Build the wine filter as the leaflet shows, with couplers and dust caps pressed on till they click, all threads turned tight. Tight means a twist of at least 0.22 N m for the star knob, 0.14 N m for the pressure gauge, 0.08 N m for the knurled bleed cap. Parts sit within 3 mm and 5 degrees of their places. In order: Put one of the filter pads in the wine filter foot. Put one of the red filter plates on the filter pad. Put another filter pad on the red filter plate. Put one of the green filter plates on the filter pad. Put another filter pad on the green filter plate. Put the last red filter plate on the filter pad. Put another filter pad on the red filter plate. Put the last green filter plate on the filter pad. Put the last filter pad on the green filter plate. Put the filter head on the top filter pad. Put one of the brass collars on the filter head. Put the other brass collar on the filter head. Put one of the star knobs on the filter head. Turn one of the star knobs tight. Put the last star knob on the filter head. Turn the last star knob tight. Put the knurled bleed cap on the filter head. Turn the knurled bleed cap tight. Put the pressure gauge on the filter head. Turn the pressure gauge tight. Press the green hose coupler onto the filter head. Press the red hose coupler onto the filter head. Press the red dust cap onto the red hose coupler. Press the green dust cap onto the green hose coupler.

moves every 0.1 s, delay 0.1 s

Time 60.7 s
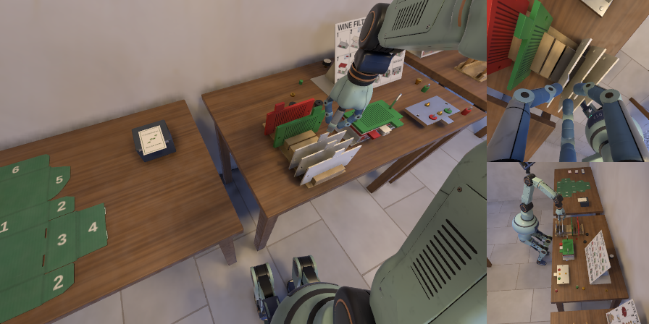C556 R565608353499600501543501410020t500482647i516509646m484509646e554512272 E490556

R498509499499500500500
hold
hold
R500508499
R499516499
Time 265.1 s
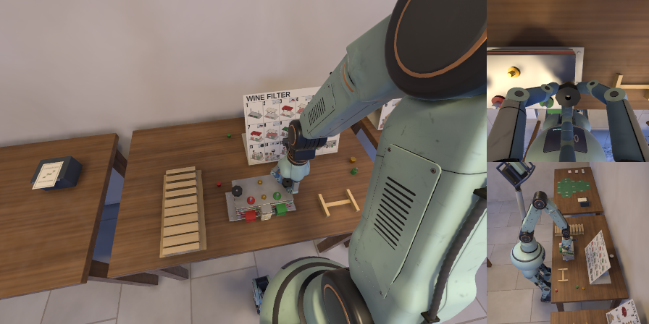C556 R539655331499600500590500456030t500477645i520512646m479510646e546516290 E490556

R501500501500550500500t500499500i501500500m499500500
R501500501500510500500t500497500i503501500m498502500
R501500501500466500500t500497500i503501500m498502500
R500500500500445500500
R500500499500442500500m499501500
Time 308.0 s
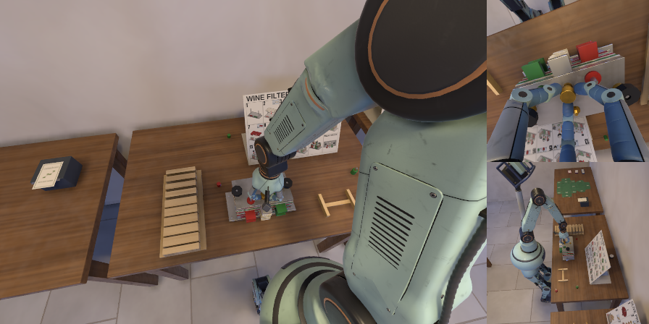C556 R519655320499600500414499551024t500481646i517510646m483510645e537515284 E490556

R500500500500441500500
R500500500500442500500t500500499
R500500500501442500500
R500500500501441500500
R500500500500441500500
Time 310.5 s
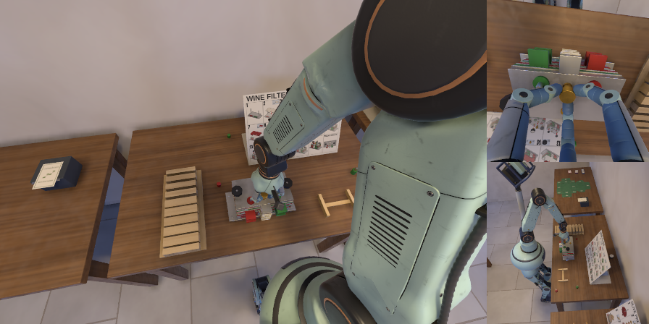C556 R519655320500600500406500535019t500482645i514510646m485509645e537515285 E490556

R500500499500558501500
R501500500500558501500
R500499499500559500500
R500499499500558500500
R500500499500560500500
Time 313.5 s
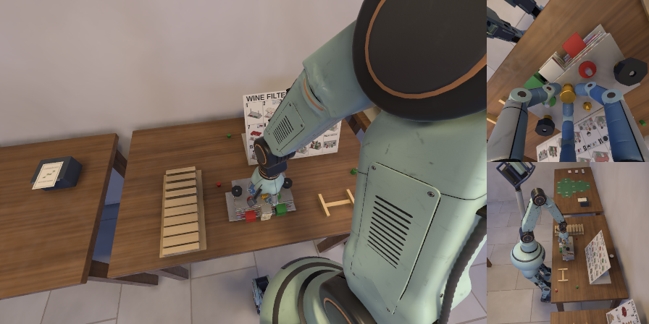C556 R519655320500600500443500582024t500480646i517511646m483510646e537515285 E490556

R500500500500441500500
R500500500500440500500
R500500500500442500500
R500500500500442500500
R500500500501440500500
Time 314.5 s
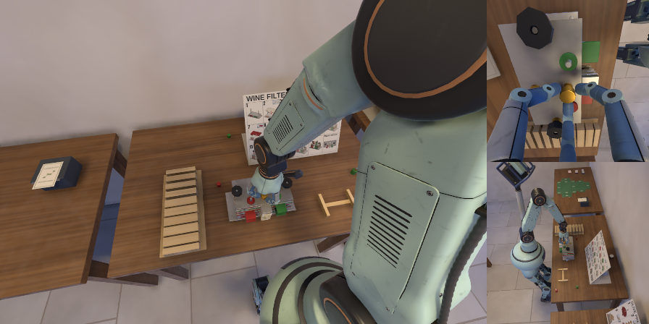C556 R519655320500600499471499404024t500480646i517511646m483510646e537515285 E490556

R500500500501467500500t500504498i495497497m505498498
R500500500501487500500t500508495i489493493m511495493
R500500500500498500500t500509495i488493493m512494493
Rt500507497i491494495m510496495
R500499500500504500500t500507497i490494494m510496495
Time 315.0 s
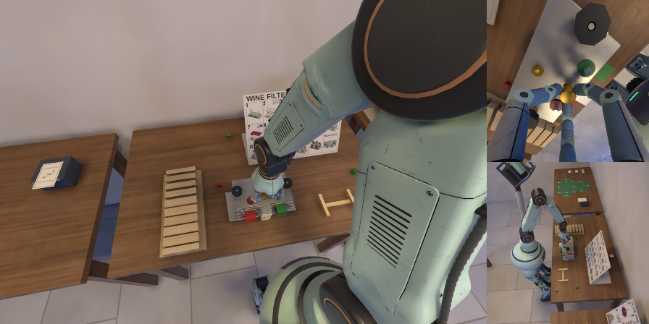C556 R519655320500600500524500403020t500482646i515509646m484508646e537515285 E490556

R500499500500523500500
R500499500500543500500m510495495
R500499500500553500500t500508496i488494494m511494494
R500499500500554501500t500510495i486493492m512493493
R500499500500554501500t500511495i485492492m514492492
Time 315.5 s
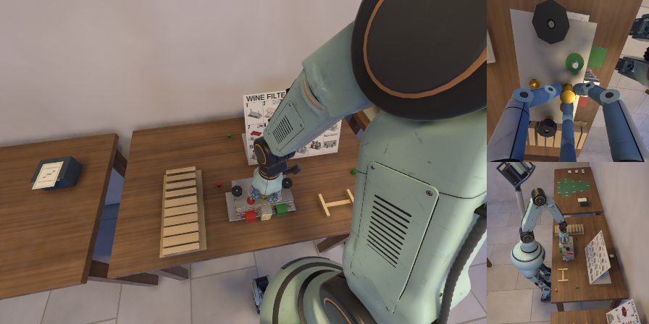C556 R519655320500600500469500405020t500482646i516509646m485509646e537515285 E490556

R500499500500555500500t500512495i484491491m515492492
R500499499499555500500
R500499499499554500500
R500499500500555500500
R500499499500555500500
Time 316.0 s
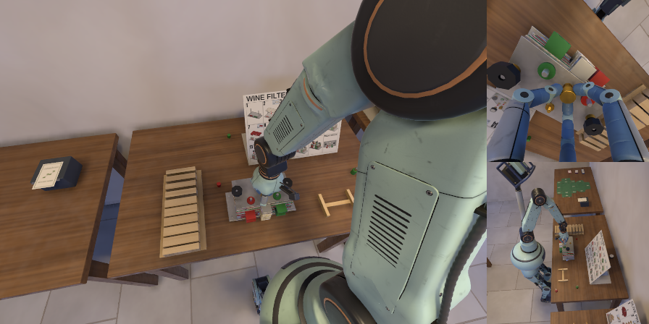C556 R519656320500600500403500477019t500482646i515509646m485508646e537515285 E490556

R500499499500554501500
R500499500500555501500
R500499500500554500500
R500499500499554500500
R500499500500554501500
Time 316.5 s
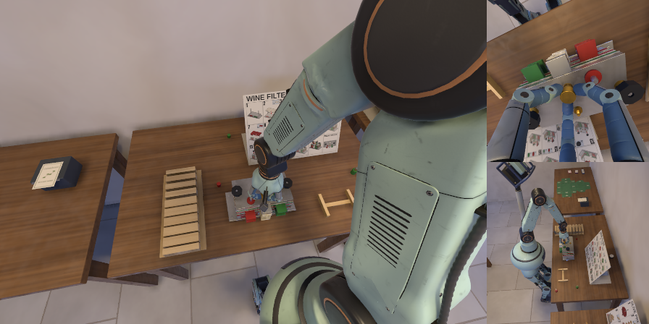C556 R519656320500600500431500573019t500483646i515509646m485509646e537515285 E490556

R500499500500554500500
R500499500500554500500
R500500500500554500500
R500500500500555501500
R500499500500555501500
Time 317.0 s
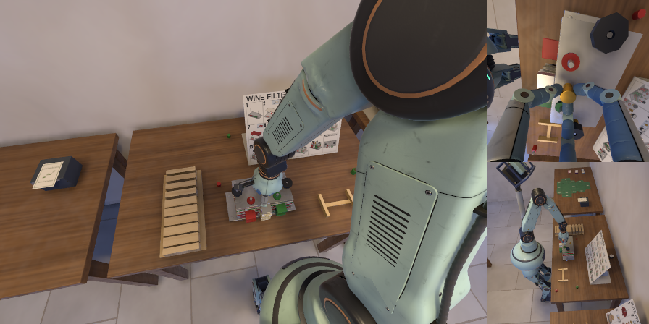C556 R519656320500600500527500596019t500483646i515509646m485509646e536515285 E490556

R500499500500555500500
R500500500500555500500t500511494i483493491
R500500500500556500500t500507496i487497494m508493495
R500499500500555500500i486499494m507491495
R500499500500554500500t500509496i484499493m507488494
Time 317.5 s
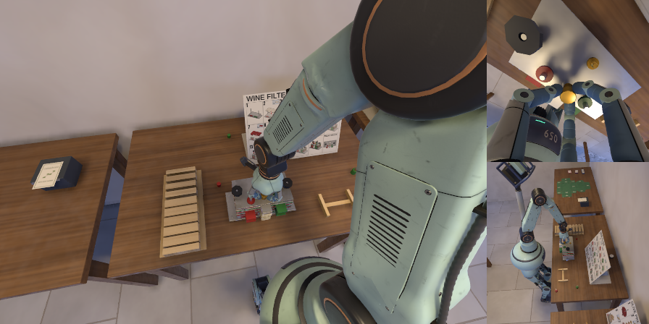C556 R519656320500600499597500525019t500482645i517506646m487512645e537515285 E490556

R500500500500482500500i483499493m507485493
Ri484501493m507484493
Ri485499494
Ri489497495m512487492
hold
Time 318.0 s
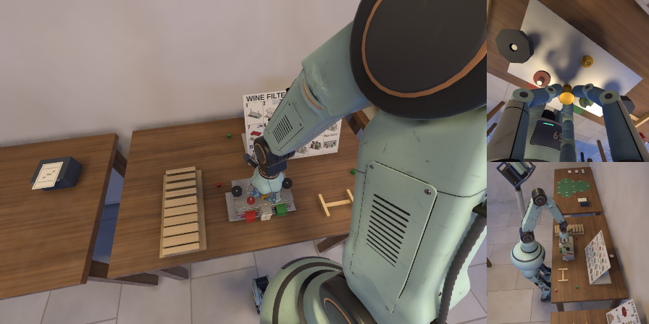C556 R519656320500600500598500521019t500482645i512510645m483510646e537515285 E490556

R500500497500503500500t500512494i488494493m515486490
R500500496500508500500
R500500496500513500500t500511495
R500499495499515500500i486495493m514485490
R500499495499513500500
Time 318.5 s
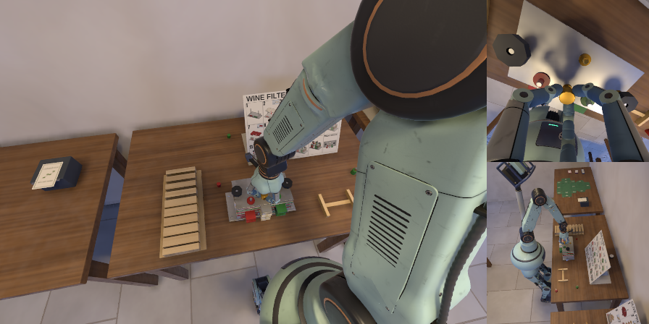C556 R519656320500600500599500510019t500482645i514508645m484511645e537515285 E490556

hold
Ri483498492m511484491
hold
hold
R500499496500506500500
R500499496500511500500
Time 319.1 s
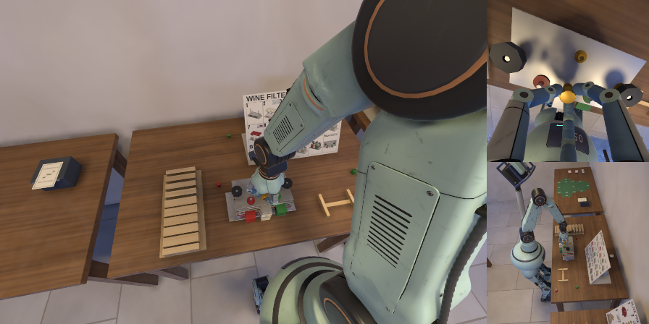C556 R519656320500600500600500499019t500482645i515508646m485510645e537515285 E490556

R500499497499508500500
Ri481499492m510483492
hold
hold
R500500499500500500500
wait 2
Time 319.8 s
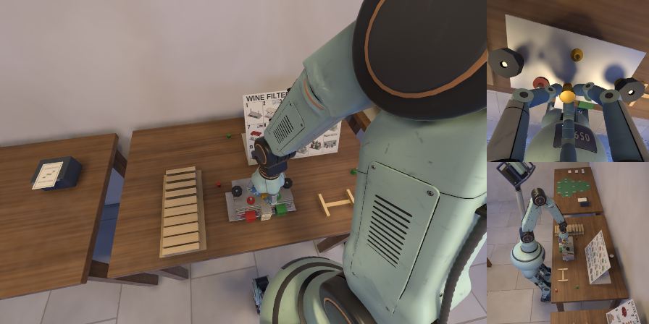C556 R519655320500600500599500489019t500482646i515509646m486509645e537515285 E490556

Rt500512494i483497492m509483491
R500500500500500500500
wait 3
Rt500509496i489497495m508489494
Rt500503499i497499499m502496499
Rt500499500i501501500m499501500
Rt500497500i503502500m497501500
Ri502502500
hold
R500498499t500494500i506504500m494503500
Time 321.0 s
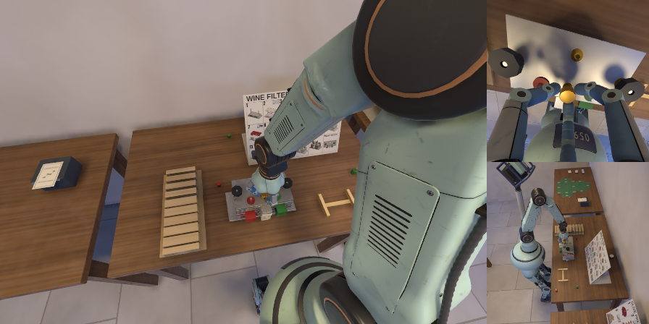C556 R519655320500600500599500489025t500479646i517511646m483511645e537515285 E490556

R500488498500501500500t500486501i513507501m487507501
R500479500500500500500i513506501
R502479511500495500500t500491500m491505501
R504484523500489500500i504502500
R505489534500483499500
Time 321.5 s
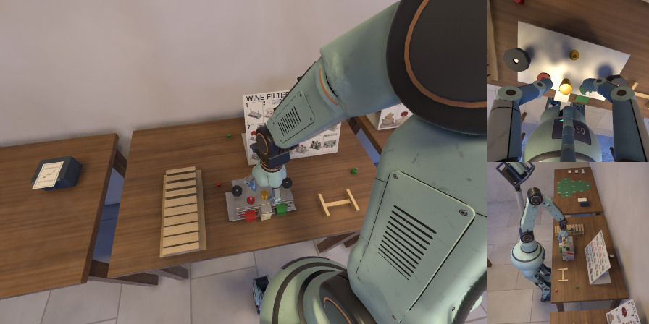C556 R519647323499600500600501494054t500464647i530517647m470517647e540512280 E490556

R505492538501480499500
R504493537501481500500
R503493531501483500500
R503496525501486500500
R502499518500490500500
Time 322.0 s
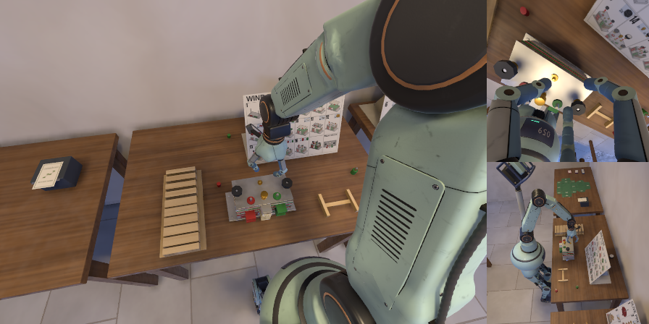C556 R522643341500600500596500528056t500463646i531518647m469518647e540515286 E490556

R501500510500495500500
hold
hold
hold
hold
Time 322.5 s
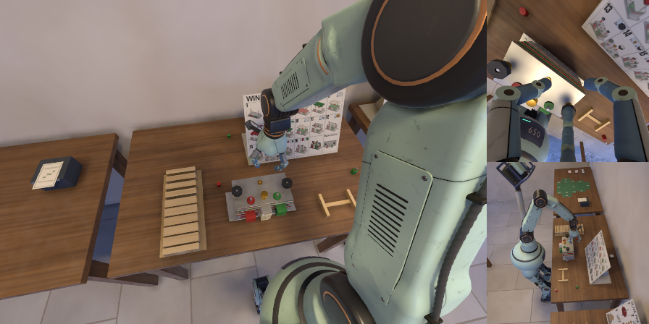C556 R522643345499600500594500534056t500463646i531518647m469518647e540516289 E490556

B502500500
B511500500
B525500500
R499501503 B537499500
B538499500
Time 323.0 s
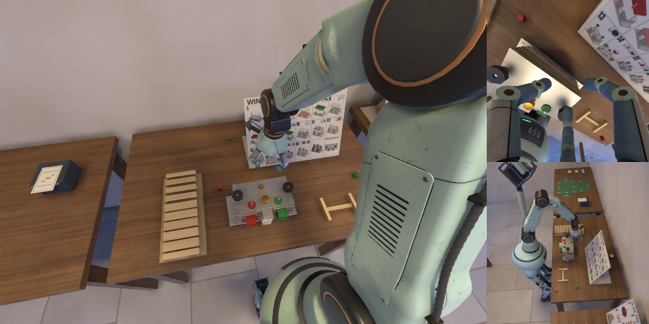C556 R522643346499600501594500534056t500463646i531518647m469518647e540516288 E490556

B526500500
B510500500
hold
hold
hold
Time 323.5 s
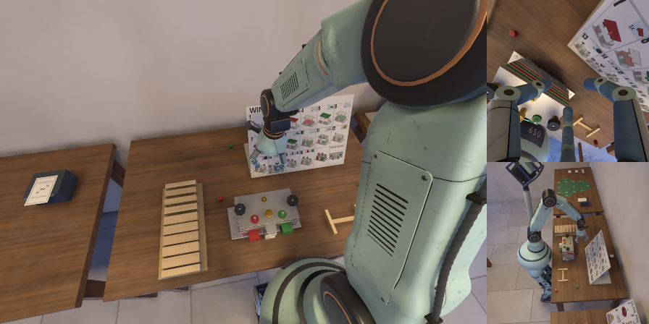C556 R522643345499600500594500534056t500463646i531518647m469518647e540516290 E490556

hold
hold
hold
hold
hold
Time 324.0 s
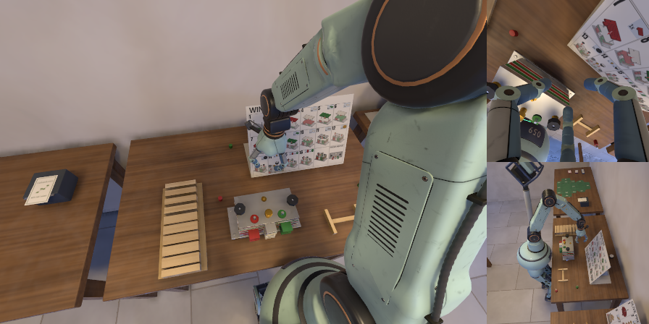C556 R522643345499600500594500534056t500463646i531518647m469518647e540516289 E490556

R488495509500497499500
R476490517500493499500
R471492521500492499500
R468496524500493499500
R468499526500493499500
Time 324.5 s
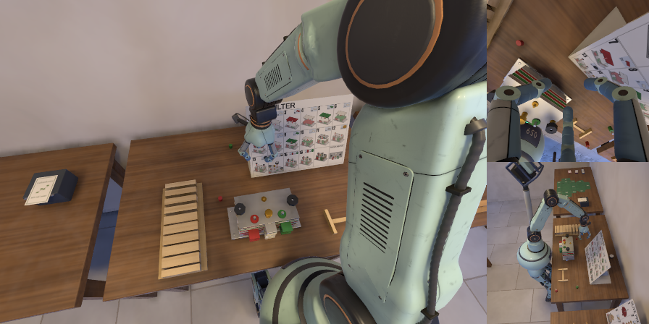C556 R512640352501600500590499543056t500463646i531518647m469518647e537518291 E490556

R468500526500493499500
R469501526500492499500
R469501526500492499500
R471502527500492499500
R471504528500490499500
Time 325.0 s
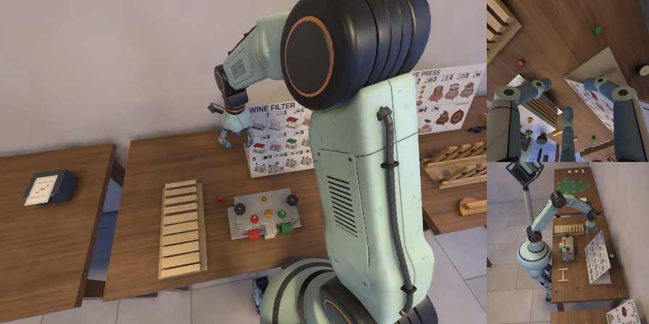C556 R495640366504600500583497555056t500463646i531518647m469518647e527528302 E490556

R473505529500489499500
R474506530499489500500
R477507532499488500500
R480509534500486500500
R487512535500484500500
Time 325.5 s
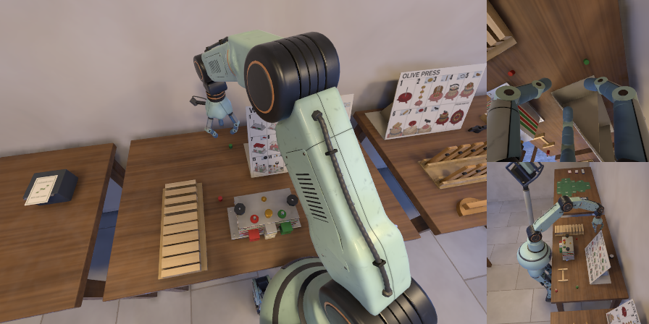C556 R481643383506600499569497572056t500463646i531518647m469518647e517544314 E490556

R495514536500482501500
R506515534500482502500
R515516531500481502500
R524516527501483501500
R529516523501484501500
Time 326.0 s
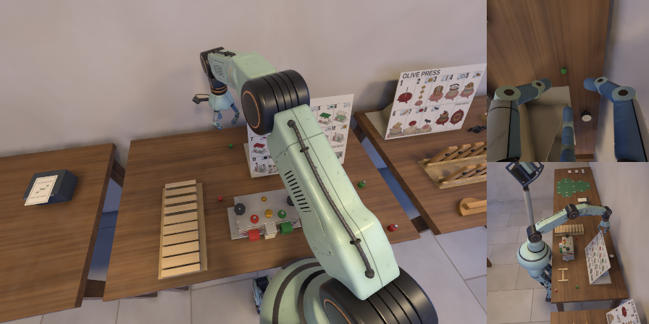C556 R482652401504600499541499591056t500463646i531518647m469518647e515564325 E490556

R533514519501486502500
R535513517501487502500
R535513515501488501500
R536514514501489501500
R535512513501490501500
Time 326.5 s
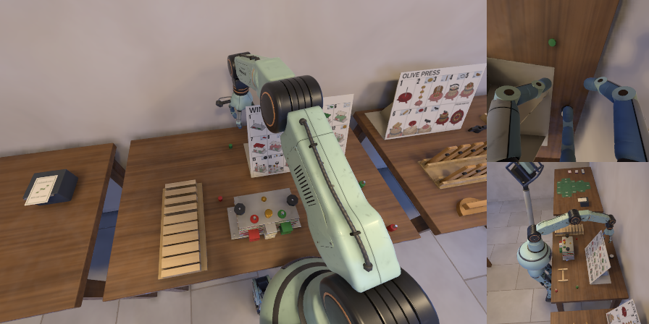C556 R501659411501600501516499599056t500463646i531518647m469518647e525570331 E490556

R536512513501490500500
R536512512501490500500
R537512512501490500500
R535512513502490500500
R532513512502490500500
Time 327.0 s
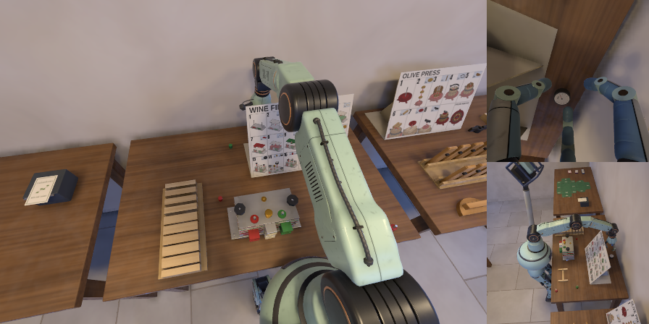C556 R521666419499600503497497600056t500463646i531518647m469518647e535575336 E490556

R525512510501490499500
R517511508501491499500
R509506504501494500500
R503502501
hold
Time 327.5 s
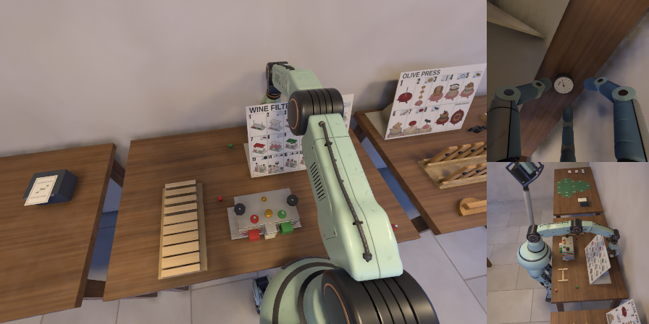C556 R531671423499600504482496598056t500463646i531518647m469518647e541581338 E490556

hold
hold
R503508500499500499500
R506516499498501499500
R505519499498501500500
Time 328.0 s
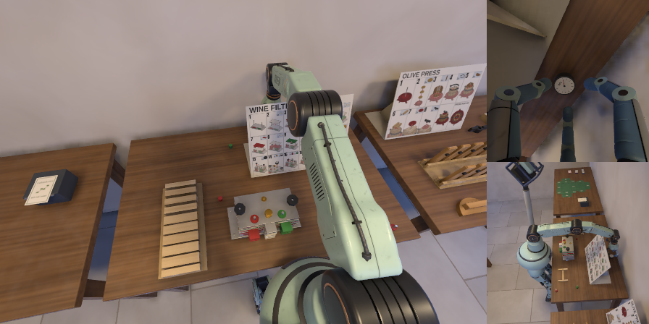C556 R532674423500600503482497598056t500463646i531518647m469518647e541583338 E490556

R503517500499500500500
R502516500
R501514500
R500509500
hold
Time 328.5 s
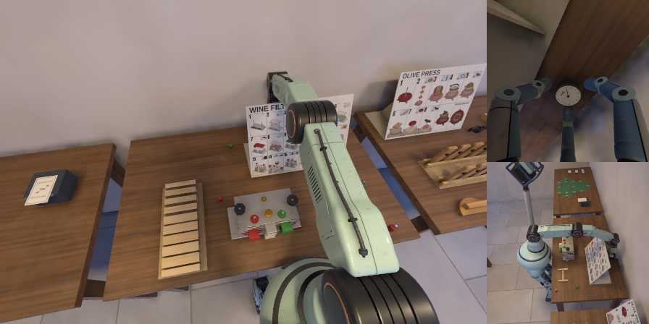C556 R533682422500600502482498598056t500463646i531518647m469518647e542591339 E490556

hold
Rt500505500i495497500m504497500
Rt500510500
Rt500504500m504497500
Rt500504500i495497500m505498500
Rt500501500i498499500m502499500
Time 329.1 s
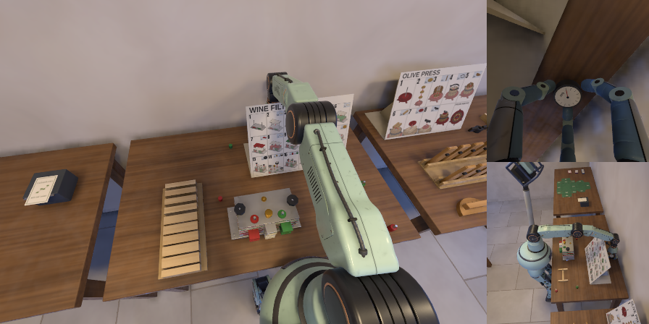C556 R533682423500600502482498598045t500471646i527516647m473516647e542591340 E490556

Rt500507498i492495497m508496497
Rt500512496i486491494m514492494
Rt500516494i481489491m518489491
hold
hold
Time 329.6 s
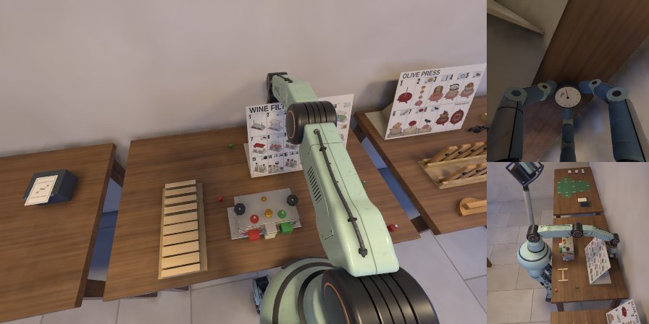C556 R533682422500600502482498598038t500473646i523513646m477514646e542591340 E490556

Ri483490492
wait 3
R491487498
R481475496500499499500
R472473494
R467477492499499500500
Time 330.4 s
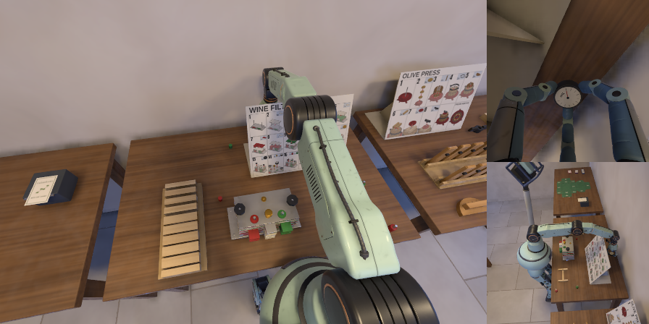C556 R528676421501600502481498598037t500473646i523513646m477514646e540587339 E490556

R465480491499498500500
R464482489
R463483488500499499500
R463484487500498499500
R464485486499498499500
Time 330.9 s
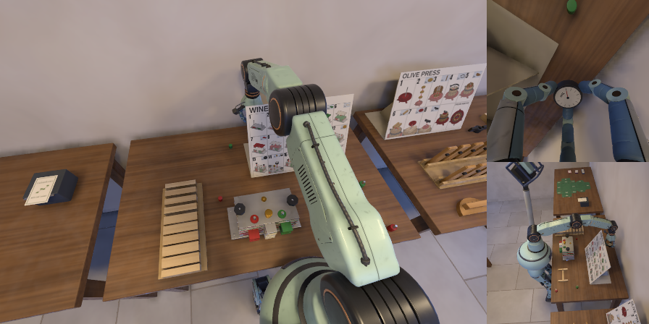C556 R508665416502600502479499598037t500473646i523513646m477514645e530577335 E490556

R466486484
R466485481500499500500
R468486478500498499500
R471486475499498499500
R473487472m517491493
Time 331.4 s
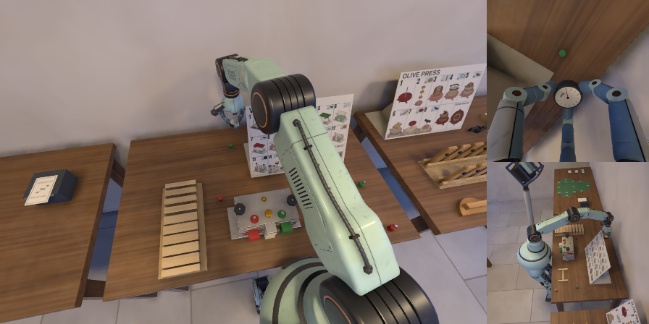C556 R489658405504600501476500597037t500473646i523513646m477514645e520568329 E490556

R478486468499499500500
R485487464
R492489462499500499500
R498490461
R504491461
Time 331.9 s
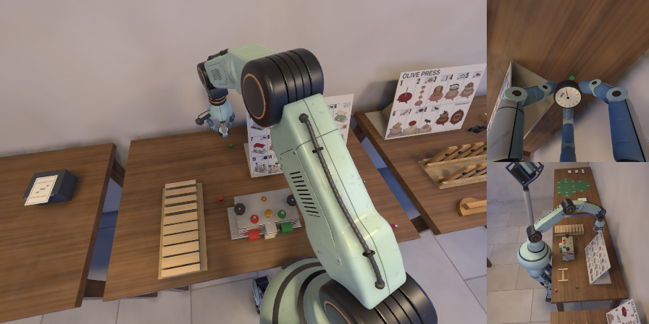C556 R481651386505600501475501597037t500474646i523514646m477514646e516551319 E490556

R509492460499501500500
R513494461
R515495462499501501500
R517496463499501501500
R519497463499501500500
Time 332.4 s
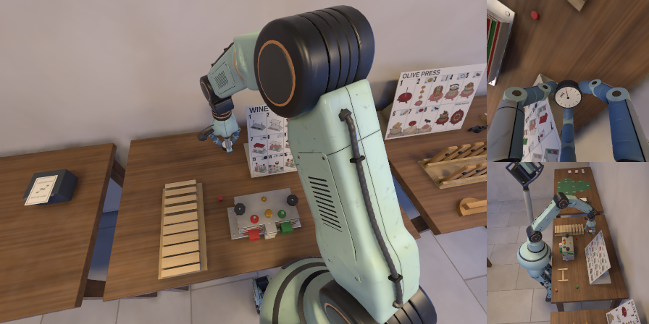C556 R487647365504600500476501597037t500474646i523514646m477514646e520534306 E490556

R520497465500502500500
R521498466
R523498466499501501500
R524499465499502501500
R524499465
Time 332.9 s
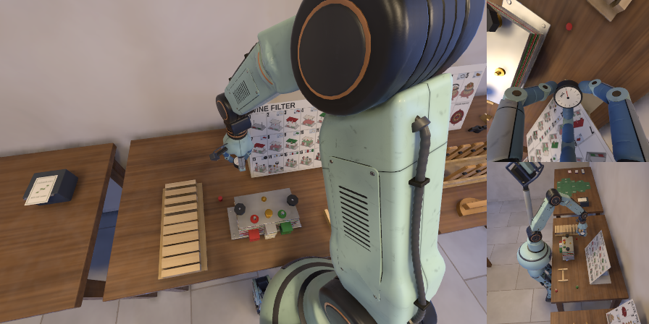C556 R499646345502600500479500598037t500474646i523513646m477514646e528522294 E490556

R524499466500502500500
R525500467500502501500
R524501468i482491492m516489493
R522502470500501500500
R520502473500502500500
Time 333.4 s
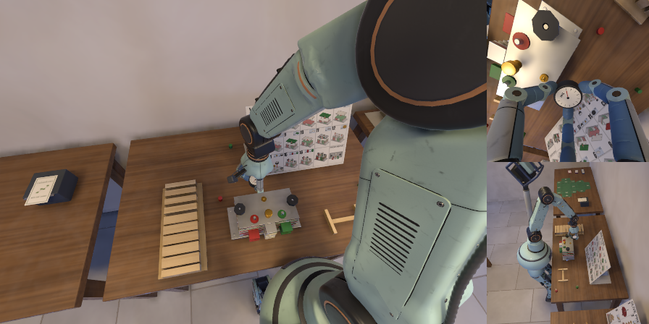C556 R512646327501600501482499598037t500474646i523514646m476514646e536514282 E490556

R516503480
R511504486
R505502492
Rm518491492
R500500500
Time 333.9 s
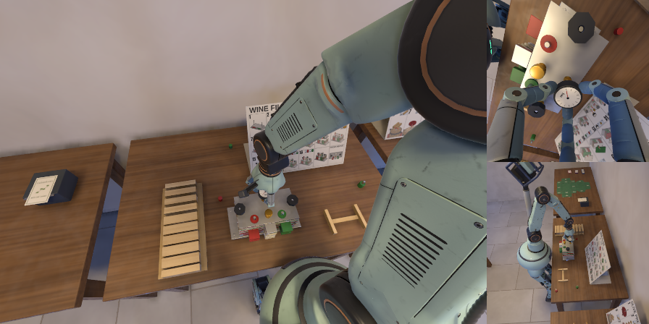C556 R519648318501600501483499599037t500474646i522514646m476513646e540511277 E490556

hold
hold
R500500500500500501500
R500502500
R500504500
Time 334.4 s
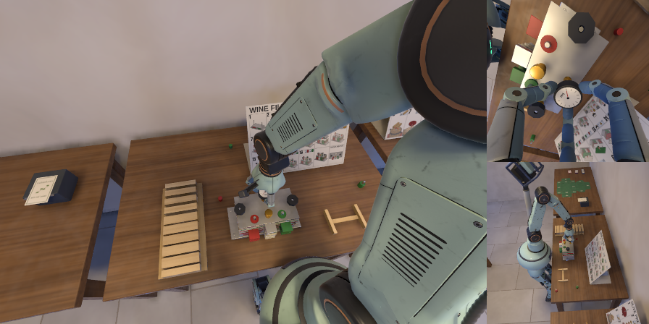C556 R519648318500600501483499599037t500474646i522514646m476514646e540511277 E490556

R499506499
R499505500
R500503500
R501502500
R501502501i484489492
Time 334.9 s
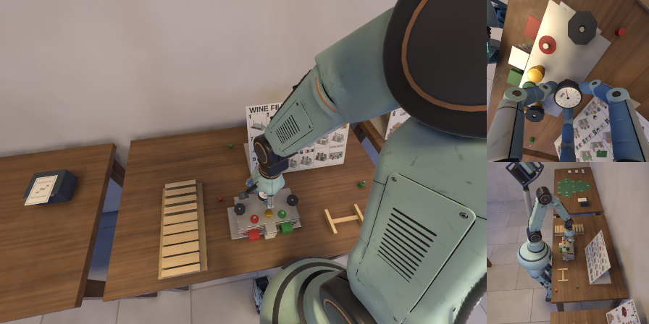C556 R519650318500600501483499599037t500474646i522514646m476514646e539512279 E490556

R501501501
R501501501
hold
R500502500
R499503500
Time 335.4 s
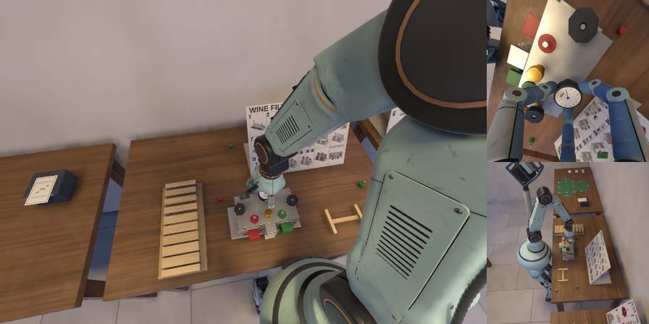C556 R519651318500600501483499599037t500474646i523513646m477514646e539513280 E490556

R499505500
R500504500
R500500500t500515494i483491492m516491493
hold
hold
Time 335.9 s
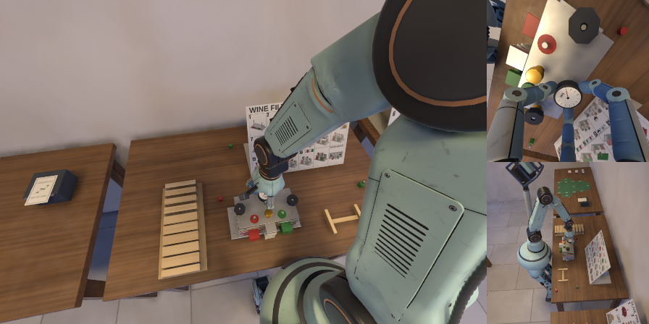C556 R519652318500600501483499599037t500474646i523513646m477514646e538513281 E490556

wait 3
R500500500500523500500
R500500500500547501500
R500500501500556501500
R500500501500557500500
R500500501500557500500
